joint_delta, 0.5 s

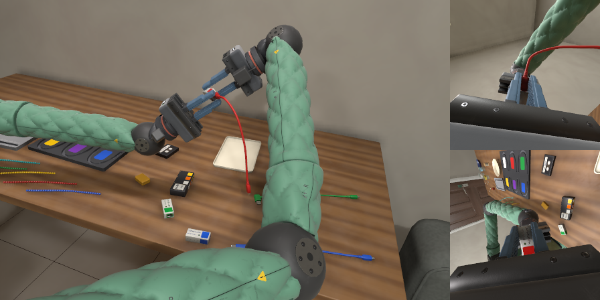R joints 73 30 -45 71 -65 103 22, 898 -159 274, -33 72 -61, 28 -54 -79, 24. L joints 75 23 -86 93 -100 -39 -99, 844 -196 278, 32 -73 60, 28 -53 -80, 15. Torso joints 549. Camera 227 -551 564, 76 39 -51, 48 -87 5

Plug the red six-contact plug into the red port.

R500499500500499498498476 L498501500500495495502535
